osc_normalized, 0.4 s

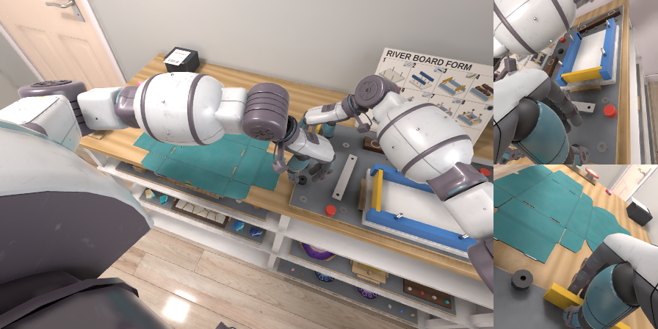R 692 152 51, 0 0 -100, -13 99 0, 18, tips 22 39 154, 29 75 155, 6 78 155. L 481 100 146, 0 0 -100, -71 70 0, 33, tips 21 -32 153, 30 -85 155, 6 -85 154. Base. Camera 109 40 674, 49 32 -81, 55 -84 0

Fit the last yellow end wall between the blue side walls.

[0.005, 0.001, -0.004, 0.000, 0.000, 0.000, 1.00, -0.005, 0.011, -0.006, 0.000, -0.016, -0.004, 0.000, -0.045, -0.006, 0.000, 0.000, 0.000, 0.000, 0.000, 0.000, 0.45, 0.000, 0.000, 0.000, 0.000, 0.000, 0.000, 0.000, 0.000, 0.000, 0.000, 0.000, 0.000]
